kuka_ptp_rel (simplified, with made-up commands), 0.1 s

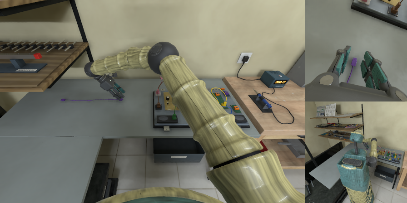R joints 103 -4 53 58 -73 -97 -27, 866 43 911, -9 -56 -83, -99 17 -1, 40. Torso joints 632. Base. Head -12 42. Camera 132 -18 1487, 72 -16 -67, -21 -98 0

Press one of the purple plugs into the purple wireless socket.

; hold
